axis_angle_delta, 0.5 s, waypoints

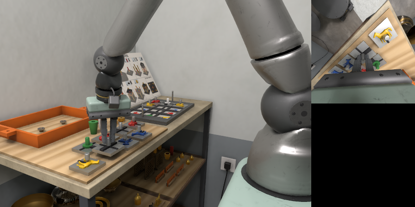R 483 33 63, 12 -10 -99, 62 78 0, 12. Base. Camera 52 559 328, 46 -86 -24, -88 -47 1

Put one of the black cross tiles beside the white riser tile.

position: 1.8 -9.2 6.4; rotation: -0.08 -0.13 0.99 0.6; gripper: 0.0
base: 0.0 0.0 0.0
